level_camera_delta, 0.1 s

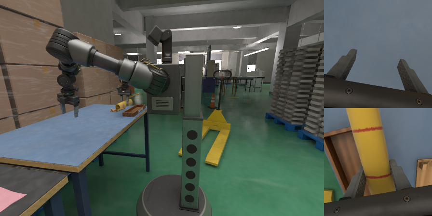R -335 259 1282, -5 99 -11, -98 -3 18, 43. L -561 235 861, -17 97 16, 96 20 -21, 78. Base. Camera 1156, 0 23 97, 100 1 0

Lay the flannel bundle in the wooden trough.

R538501536499500499490 L501499500500500500500 B500500500
